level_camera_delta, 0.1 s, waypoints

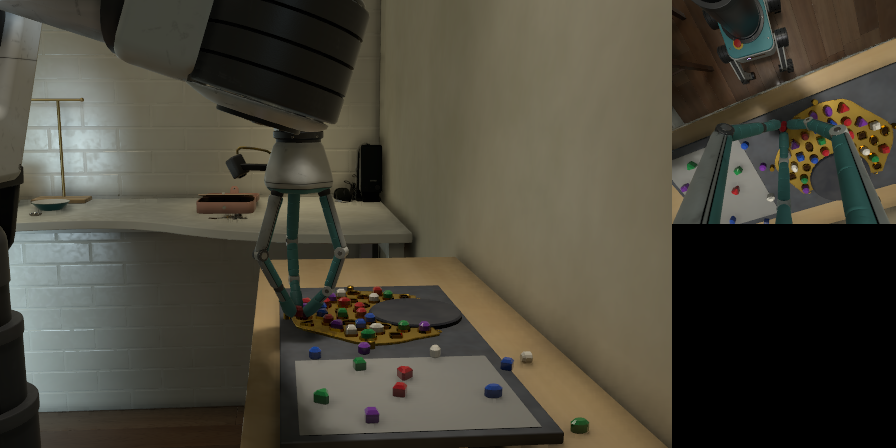R -45 252 845, 0 100 0, 74 0 68, 11, tips 0 -12 199, 10 6 200, -10 6 200. Base. Camera 301, 0 17 98, 100 0 0

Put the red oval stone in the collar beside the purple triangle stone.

R529497514500460499489t500505500i496497498m505496498 B500500500
